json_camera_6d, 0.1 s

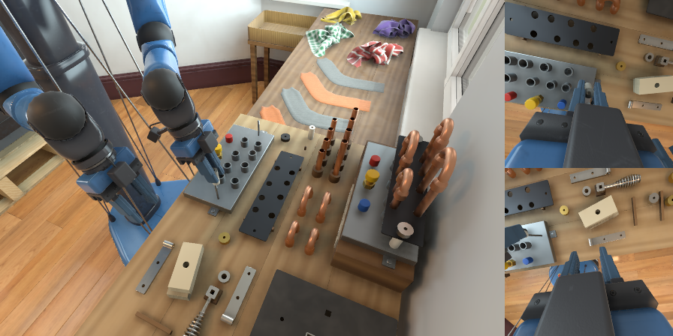R -221 80 578, 37 72 59, -42 69 -59, 40. L -88 14 669, 34 71 61, -41 70 -59, 17. Base. Camera 628, -3 -66 -75
{"right": {"position": [-0.221, 0.080, 0.578], "rotation": [0.829, 0.028, -0.558, -0.419, 0.692, -0.588], "gripper": 0.040}, "left": {"position": [-0.088, 0.014, 0.669], "rotation": [0.847, 0.046, -0.529, -0.405, 0.700, -0.589], "gripper": 0.017}, "base": [0.000, 0.000, 0.000]}

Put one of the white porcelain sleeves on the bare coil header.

{"right": {"position": [-0.221, 0.079, 0.578], "rotation": [0.829, 0.028, -0.558, -0.419, 0.692, -0.588], "gripper": 0.040}, "left": {"position": [-0.090, 0.019, 0.672], "rotation": [0.847, 0.045, -0.529, -0.407, 0.696, -0.591], "gripper": 0.000}, "base": [0.000, 0.000, 0.000]}
